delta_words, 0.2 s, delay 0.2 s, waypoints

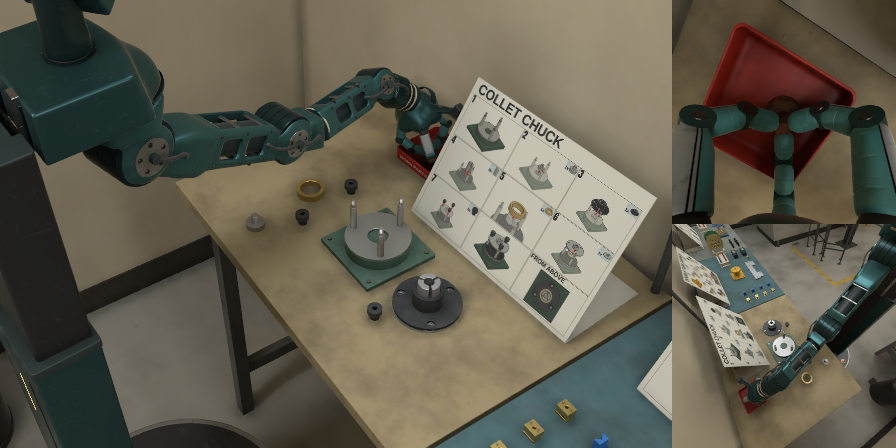R 184 1234 1466, 29 96 -3, -77 22 -60, 11, tips 0 -14 136, 12 7 136, -12 7 136. Base. Camera 2101, -1 70 71, 100 1 0

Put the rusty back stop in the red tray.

R down 1 tipaway 0 open 4t500497501i503501500m498501500 B500500500
